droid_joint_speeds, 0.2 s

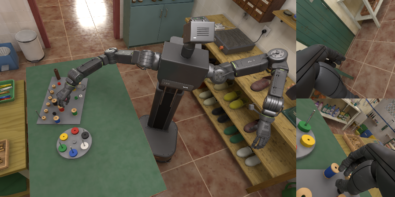R joints -46 49 55 97 62 -46 1, 320 -657 129, 17 -9 -98, 88 -44 19, 13, tips 12 27 104, 20 53 105, 5 52 105, -8 34 55, -18 33 50. L joints 32 122 -31 126 101 -43 23, 393 410 333, 0 0 -100, -100 0 0, 81, tips 13 10 103, 18 -89 104, 3 -90 105, -11 -90 102, -24 -88 86. Torso joints 816. Base. Camera 920 -145 1156, -61 -1 -79, -18 98 12

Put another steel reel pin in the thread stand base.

[0.01, 0.03, 0.25, -0.65, 0.34, 0.05, -0.50, 0.84, 0.000, 0.000, 0.000, 0.000, 0.000, 0.000, 0.000, 0.000, 0.000, 0.000, 0.000, 0.000, 0.000, 0.000, 0.000, -0.01, 0.00, 0.01, 0.00, 0.00, 0.00, 0.00, 0.00, 0.000, 0.000, 0.000, 0.000, 0.000, 0.000, 0.000, 0.000, 0.000, 0.000, 0.000, 0.000, 0.000, 0.000, 0.000, 0.000, 0.000, 0.000, 0.00]
